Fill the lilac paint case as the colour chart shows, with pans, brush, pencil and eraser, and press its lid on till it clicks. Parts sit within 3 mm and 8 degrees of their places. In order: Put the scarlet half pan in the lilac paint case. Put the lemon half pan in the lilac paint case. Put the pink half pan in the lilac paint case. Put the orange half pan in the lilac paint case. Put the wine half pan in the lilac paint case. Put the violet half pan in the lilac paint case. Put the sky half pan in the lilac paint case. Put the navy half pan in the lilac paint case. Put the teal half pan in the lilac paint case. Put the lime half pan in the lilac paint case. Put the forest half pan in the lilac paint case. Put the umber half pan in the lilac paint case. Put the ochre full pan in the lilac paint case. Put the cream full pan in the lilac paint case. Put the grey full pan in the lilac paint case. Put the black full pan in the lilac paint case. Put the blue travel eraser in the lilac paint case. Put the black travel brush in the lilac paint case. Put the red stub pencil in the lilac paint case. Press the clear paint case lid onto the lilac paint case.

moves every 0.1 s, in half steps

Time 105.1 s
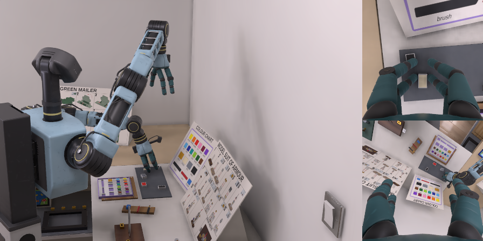C518 R481616711500600500436500577112t519434631i519566631m481566631r481434631e461598647 L471725773536593504511500401018t519517631i519482631m481482631r481518631e376664764

Lt500497499i500506499m500506499r500494499
Lt500493497i500511496m500511496r500489496
Lt500491497i500514495m500514495r500485495
hold
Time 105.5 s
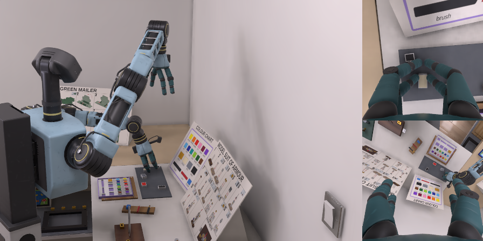C518 R481616711500600500436500577112t519434631i519566631m481566631r481434631e461598647 L471725773536593504511500401000t519509628i519494627m481485630r481516630e376664764

L500496500i500505498r500487495
L500478500t500507503i500490504m500499501r500499501
L498456496500502500500i500490504e501476506
L486440479502516498500m500500501e481472510
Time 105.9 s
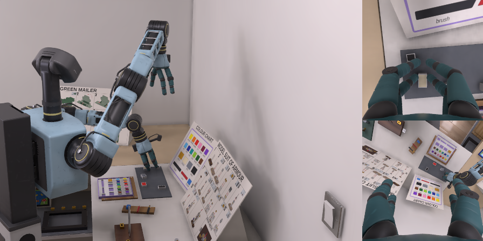C518 R481616712500600500436500577112t519434631i519566631m481566631r481434631e461598647 L471722773536593504511500401011t519514631i519487630m481484631r481517632e376663764

L468436457502534496500m500501501r500498500
L440452423503566494500r500497499
L414470394503594490500m500502500
L393486369503616488500m500503499
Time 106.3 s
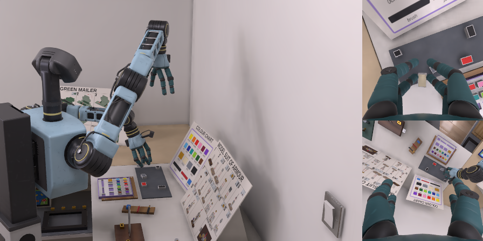C518 R481616711500600500436500577112t519434631i519566631m481566631r481434631e461598647 L462715762539592494477503403014t519515631i519485631m481483632r481516632e367660766

L380494355501630486500
L373498349496636484500r500497499
L371498351493638485500m500503499e425496493
L381502365491628487500m500504499
